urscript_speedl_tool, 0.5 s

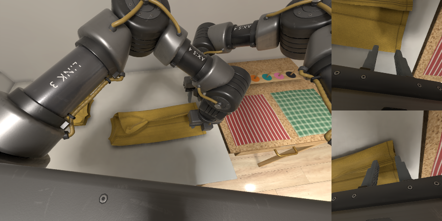R 135 537 414, 2 99 -11, 99 0 13, 36. L 135 529 272, -2 98 19, 99 0 10, 37. Base. Head 6 57. Camera 609, 0 84 54, 100 0 0

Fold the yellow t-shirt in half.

speedl(in_tool([0.006, -0.001, 0.048, 0.00, 0.02, -0.02]), a=5) # right
rq_move(171) # right
speedl(in_tool([-0.012, 0.027, 0.058, 0.02, 0.00, -0.05]), a=5) # left
rq_move(170) # left
set_base([0.000, 0.000, 0.000])
set_head([0.00, 0.00])
